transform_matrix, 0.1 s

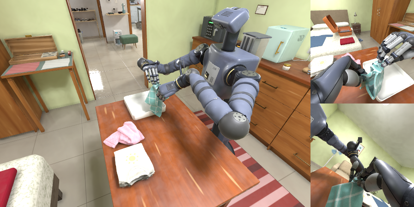R 460 -14 242, -14 77 -62, -11 61 78, 0, tips 15 37 125, 22 50 126, 4 48 126, -13 47 122, -28 48 109. L 448 54 197, 10 -56 -82, -98 -18 0, 0, tips 13 -42 124, 22 -53 126, 3 -49 125, -12 -47 122, -28 -49 109. Base. Camera 635 767 679, -17 -78 -60, -98 21 0
right matrix: -0.984 -0.110 -0.143 0.460 -0.180 0.610 0.772 -0.014 0.002 0.785 -0.620 0.242; gripper: 0.000; thumb: 0.015 0.037 0.125; index: 0.022 0.050 0.126; middle: 0.004 0.048 0.126; ring: -0.013 0.047 0.122; little: -0.028 0.048 0.109
left matrix: 0.145 -0.984 0.101 0.448 -0.811 -0.176 -0.558 0.054 0.567 -0.001 -0.824 0.197; gripper: 0.000; thumb: 0.013 -0.042 0.124; index: 0.022 -0.053 0.126; middle: 0.003 -0.049 0.125; ring: -0.012 -0.047 0.122; little: -0.028 -0.049 0.109
base: 0.000 0.000 0.000

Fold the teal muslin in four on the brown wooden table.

right matrix: -0.984 -0.111 -0.142 0.460 -0.180 0.610 0.772 -0.014 0.001 0.785 -0.620 0.242; thumb: 0.016 0.043 0.123; index: 0.021 0.045 0.124; middle: 0.005 0.045 0.124; ring: -0.013 0.046 0.122
left matrix: 0.145 -0.984 0.101 0.447 -0.811 -0.177 -0.558 0.060 0.567 -0.001 -0.824 0.195; thumb: 0.020 -0.079 0.104; index: 0.019 -0.029 0.115; middle: 0.005 -0.040 0.119
